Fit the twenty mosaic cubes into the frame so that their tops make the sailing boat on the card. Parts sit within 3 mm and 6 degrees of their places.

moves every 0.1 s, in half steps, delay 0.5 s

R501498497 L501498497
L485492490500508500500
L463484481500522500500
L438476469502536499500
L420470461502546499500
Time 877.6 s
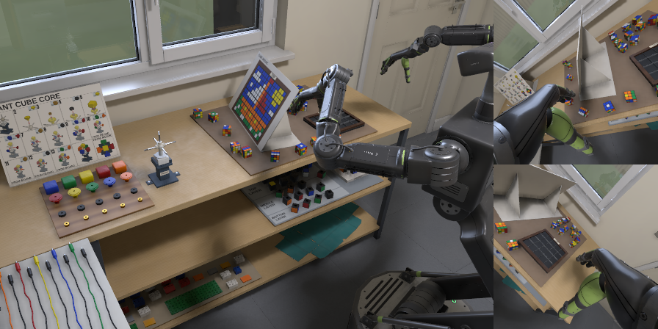C536 R661703697501600500427501569096t515488623i521606624m504606625r487607622l472604602e747642649 L565713631500600500572500431096t515512623i521394624m504394625r487393622l472396602e569699546

L407470457503552501500
L404474456503556501500
L406482455500556500500
L412486458501552502500
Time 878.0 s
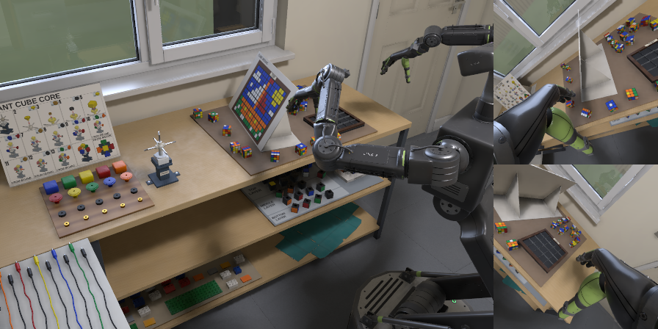C536 R661703697500600499427501569096t515488623i521606624m504606625r487607622l472604602e748642649 L560711628500600499564500423096t515512623i521394624m504394625r487393622l472396602e568698543

L428492466501544502500
R501496497 L446494474501532502500
L468496483501520502500
L488498490
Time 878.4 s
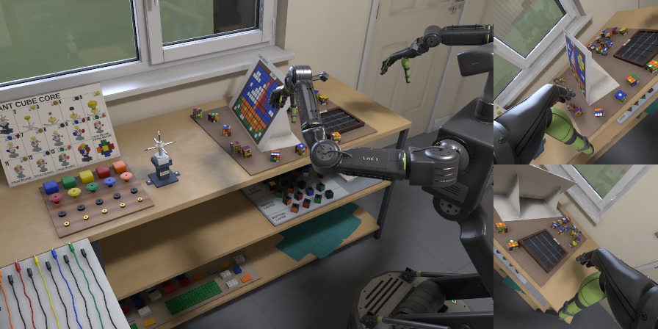C536 R661703697501600499427501569096t515488623i521606624m504606625r487607622l472604602e748642649 L539706619501600500528500404096t515512623i521394624m504394625r487393622l472396602e564695534

hold
hold
L501498497
hold
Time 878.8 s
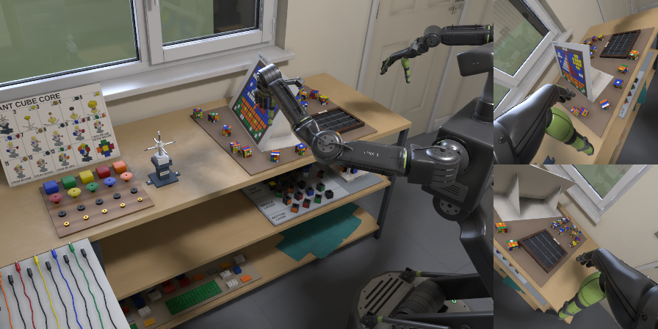C536 R661703697501600499427501569096t515488623i521606624m504606625r487607622l472604602e748642649 L525704613501600500499500400096t515512623i521394624m504394625r487393622l472396602e564688536

hold
L502496495
R501498497
hold
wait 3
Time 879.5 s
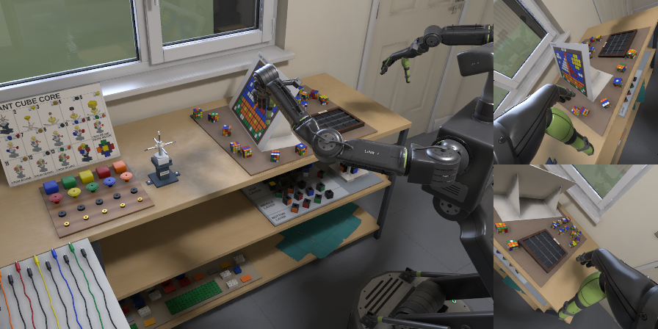C536 R661703697501600499427501569096t515488623i521606624m504606625r487607622l472604602e748642649 L524704613500600500497500400096t515512623i521394624m504394625r487393622l472396602e565687537

R506496499500502500500
R512494501501504502500
R517494502501504502500
R520492503499506503500
R525492505499508503500
R530492505499508503500e519504490
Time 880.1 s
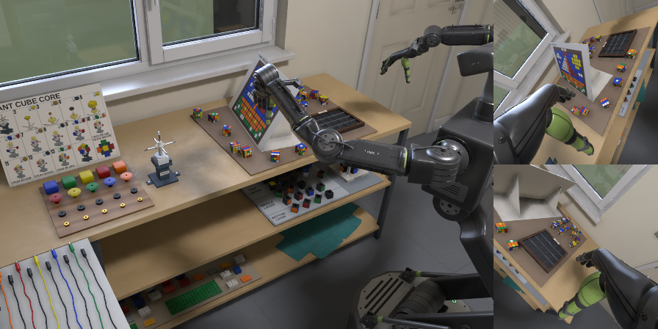C536 R661703697501600499427501569096t515488623i521606624m504606625r487607622l472604602e748642649 L524704612500600500497500400096t515512623i521394624m504394625r487393622l472396602e564687537

R532492505497508504500e521504489
R534492505498510505500e526508489
R537494505497512506500e528512489
R538496503497512506500
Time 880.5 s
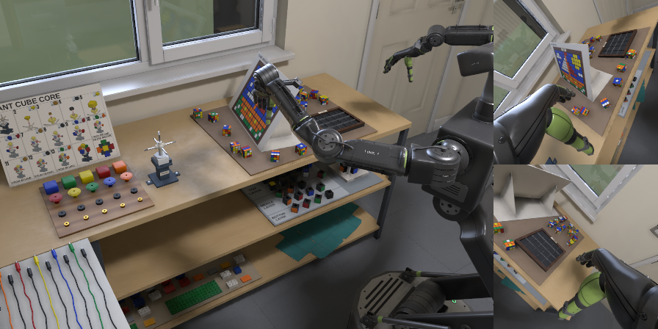C536 R665702698499600499430500572096t515488623i521606624m504606625r487607622l472604602e751643648 L524704612500600500497500400096t515512623i521394624m504394625r487393622l472396602e564687537

R539498502495512507500
R540502499494512506500
R537504496493510508500
R533506494491510509500
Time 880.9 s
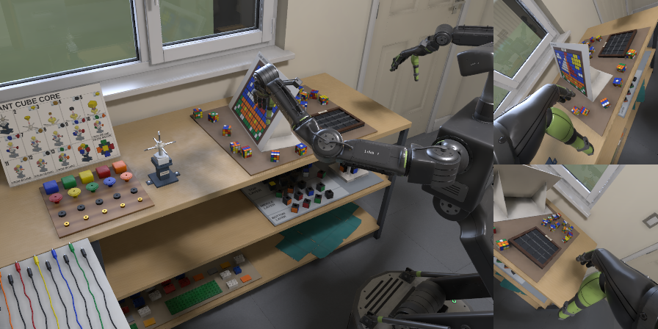C536 R672701700495600498436498577096t515488623i521606624m504606625r487607622l472604602e756645646 L524704612500600500497500400096t515512623i521394624m504394625r487393622l472396602e564687537

R529508491491510509500e529536491
R524510490491510509500e528542494
R518514486490508510500e526544498
R509516484490506510500e521542500
